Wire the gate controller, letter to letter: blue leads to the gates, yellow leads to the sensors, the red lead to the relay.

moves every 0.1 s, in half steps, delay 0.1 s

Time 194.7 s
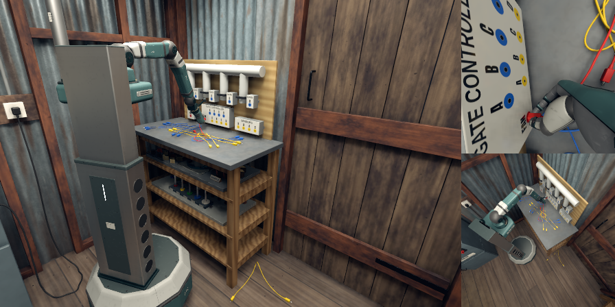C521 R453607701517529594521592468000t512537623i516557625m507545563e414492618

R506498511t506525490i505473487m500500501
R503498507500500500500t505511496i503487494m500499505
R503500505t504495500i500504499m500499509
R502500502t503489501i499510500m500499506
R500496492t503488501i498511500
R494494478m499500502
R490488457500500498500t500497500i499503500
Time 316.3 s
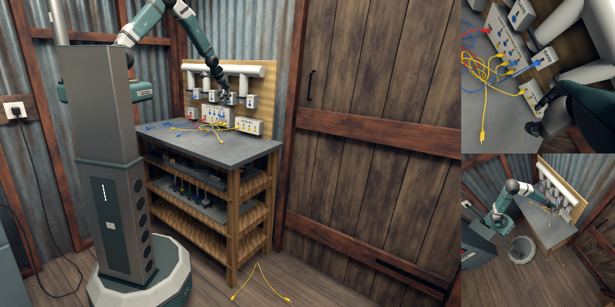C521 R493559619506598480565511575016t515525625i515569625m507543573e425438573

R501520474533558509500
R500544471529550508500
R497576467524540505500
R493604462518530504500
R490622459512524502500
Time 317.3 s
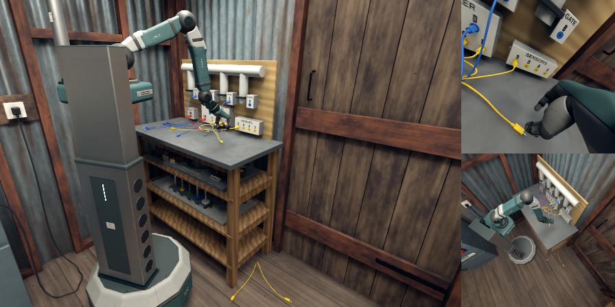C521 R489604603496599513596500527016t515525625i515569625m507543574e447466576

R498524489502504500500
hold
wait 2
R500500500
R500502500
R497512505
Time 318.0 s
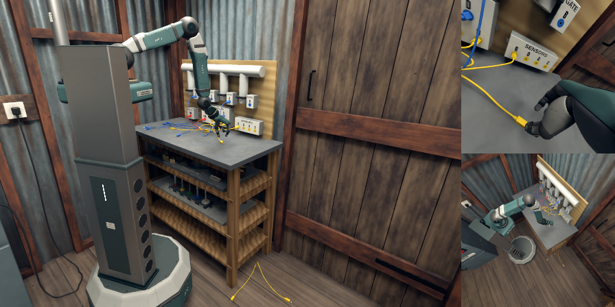C521 R489607602496599514597500525016t515525625i515569625m507543574e449469576

R494524509
R493538513502498500500
R493544515
R494538511
R497524505
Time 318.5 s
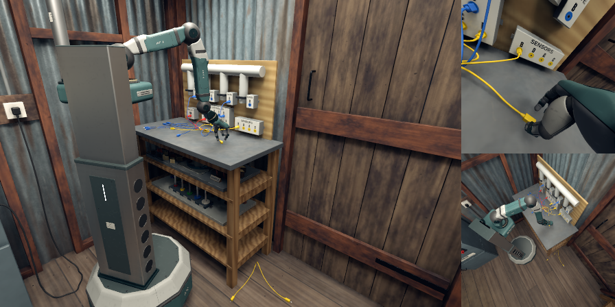C521 R487615604496599515596500526016t515525625i515569625m507543574e450477579

R498510502
hold
hold
hold
Rt500505500i500495500
hold
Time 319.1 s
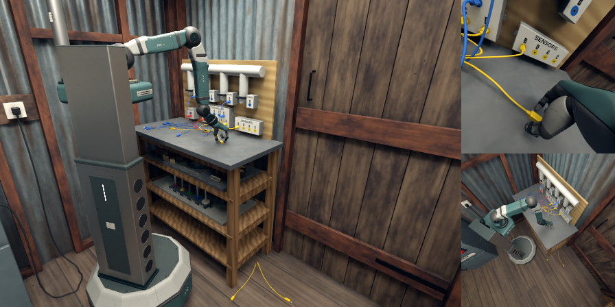C521 R487617605495599515596500527015t515526625i515568625m507543574e451479580

Rt500505500i500495500
Rt500505500i501495500
Rt500504500i501495500
Rt500505500i501495500
Rt500505500i500495500
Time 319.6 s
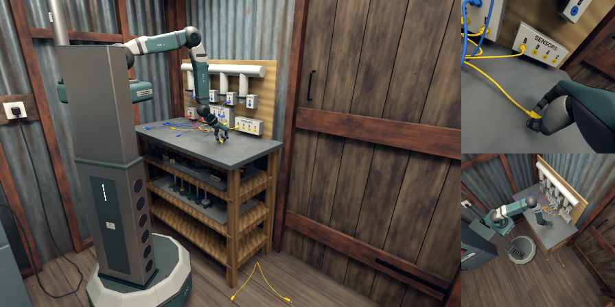C521 R487617605496599515596500527003t516533625i516560626m507543574e451479580

Rt500501500i500498500
Rt500504498i500496498m500500499
Rm500500497
R500502500498496500500t500506499i501494499
R502500500493488496500t500506499m500500497
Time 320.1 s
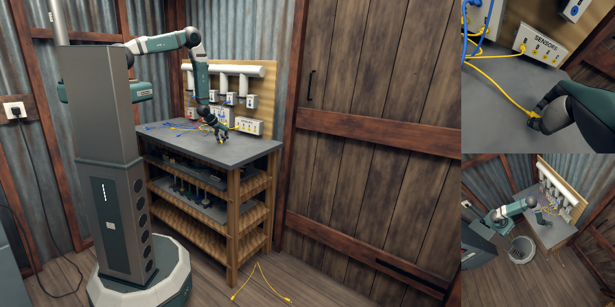C521 R487617605496599515596500527002t515534624i516559625m507544571e451479580

R504500503483476492500m500500497
R505502503474460489500
R505502503467448483500
R505502503464440476500
R504504503463438470500
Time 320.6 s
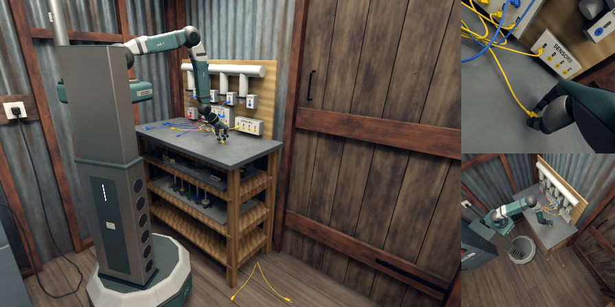C521 R488617605508599491579499561002t516534625i516558626m507544568e450478581

R499506504464438464500
R496508501466440458500
R496510501469444451500
R496510501474450448500
R494512501476458448500
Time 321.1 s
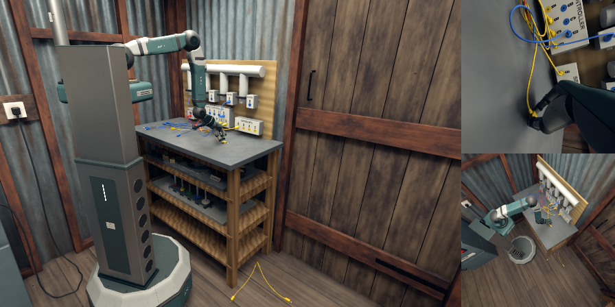C521 R490617605554582480538498593002t515534625i516558626m507544568e449484585

R494510499481468455500
R494508499488480467500
R498506500494488480500
hold
hold
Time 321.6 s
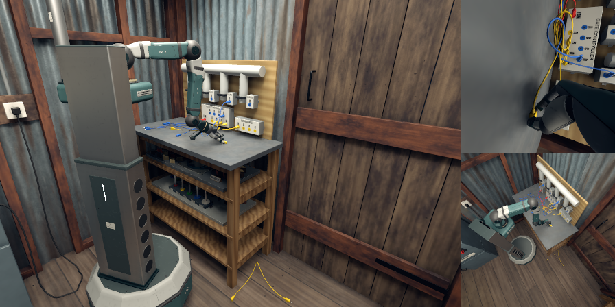C521 R490618605576563484521500598002t515534625i516558626m507544568e450493587

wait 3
Rt500507498i501493497
Rt501513496i502487495
Rt502520493i504480492m500500498
Rt502519493m500500497
Rt502520492i503479491m500500497
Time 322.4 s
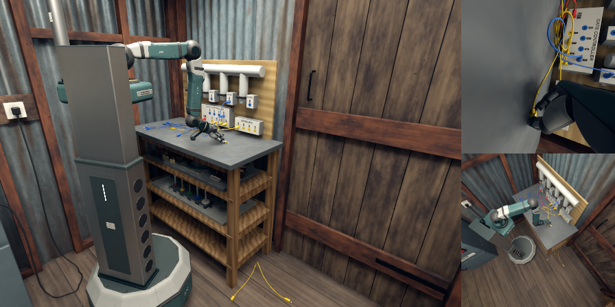C521 R490617605576563484521500598000t515536624i519558626m507544567e450493587

R494506499t502519493m500500497
R492500498497498504500t503519493i498480491m500501498
R493490496493498503500m500501498
R504456501490494500500
R510426502488492498500t506514496i502485495
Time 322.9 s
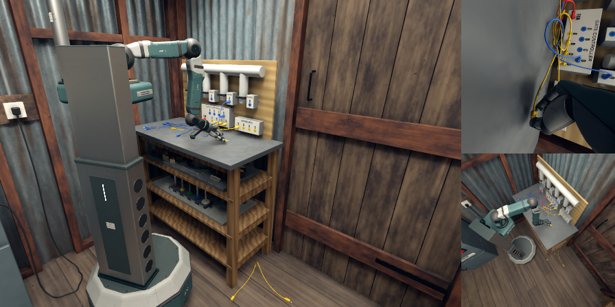C521 R490613605576562483519503598000t512536624i516557625m507545563e449488587

R522402504484492497500t504515495i503484494
R535390507480490496500t502515495
R545388509476488495500t501516494i503483493
R547396510473484494500
R541422508463476492500
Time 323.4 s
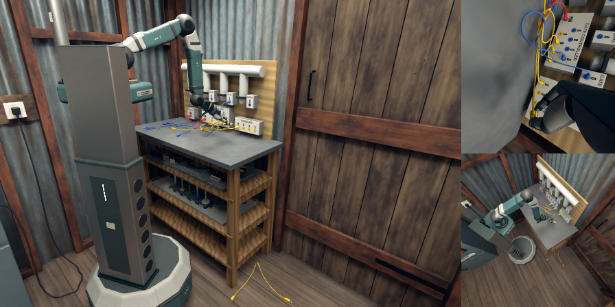C521 R499586607581555480509521597000t511536624i518557626m507545563e441461581

R536450505453468490500
R528478504447460489500t502517494i501483493
R524494501443454488500i501482492
R522502500441450490500
R524506501444450493500t504518494i504480491
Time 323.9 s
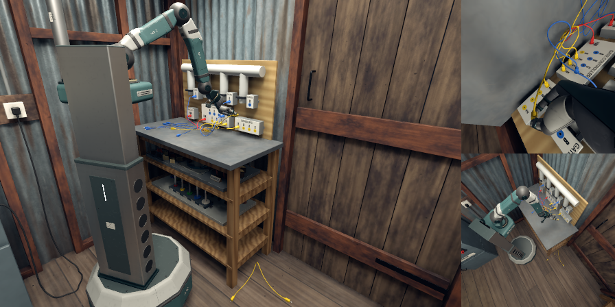C521 R507578609592539491480565574000t509536623i516557625m507545563e439455578

R530524502450454494500t504519494i504479491
R538544504460460494500
R547574508472472496500t504519493
R555596511480482498500t509520493i503481492
R556598517486488499500
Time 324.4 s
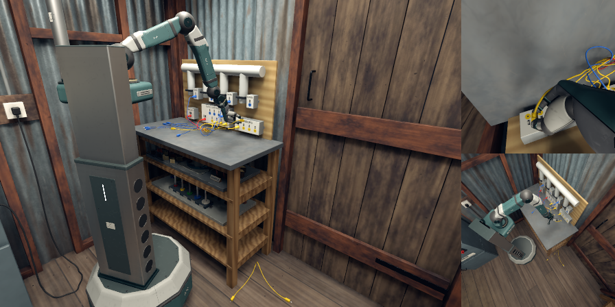C521 R518593611594534508465585540000t507536624i516556625m507545563e446469580

R554584523492492500500
R545558528496494499500
R537532530498496500500
R525514526
R515506517
